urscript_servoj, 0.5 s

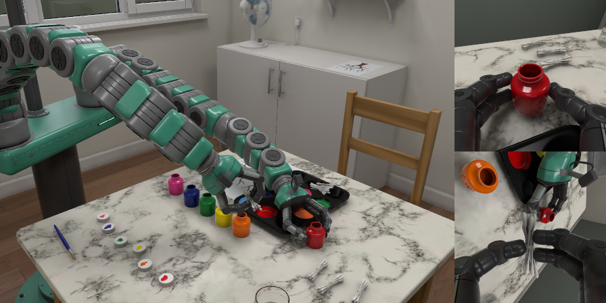R joints 17 21 -4 12 50 16 -81, 910 -209 878, 51 45 -73, 50 54 68, 6, tips 0 -13 129, 12 10 131, -12 10 131. L joints -5 35 -3 0 75 9 3, 1034 -114 771, 73 -61 -32, -65 -76 -5, 40, tips 0 29 146, 12 -29 146, -12 -28 146. Camera 1228 -961 1389, -41 80 -43, 89 46 0
servoj([0.2997, 0.3645, -0.0776, 0.2125, 0.8706, 0.2844, -1.4218]) # right
rq_move(243) # right
set_thumb([0.000, -0.013, 0.129]) # right
set_index([0.012, 0.010, 0.131]) # right
set_middle([-0.012, 0.010, 0.131]) # right
servoj([-0.0959, 0.6090, -0.0564, -0.0009, 1.3072, 0.1561, 0.0453]) # left
rq_move(174) # left
set_thumb([0.000, 0.029, 0.146]) # left
set_index([0.012, -0.029, 0.146]) # left
set_middle([-0.012, -0.028, 0.146]) # left

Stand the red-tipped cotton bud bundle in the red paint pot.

servoj([0.1722, 0.3759, 0.0353, 0.2328, 1.1254, 0.2649, -1.3079]) # right
rq_move(255) # right
set_thumb([0.000, -0.011, 0.129]) # right
set_index([0.012, 0.007, 0.129]) # right
set_middle([-0.012, 0.007, 0.129]) # right
rq_move(204) # left
set_thumb([0.000, 0.021, 0.144]) # left
set_index([0.012, -0.022, 0.145]) # left
set_middle([-0.012, -0.023, 0.145]) # left
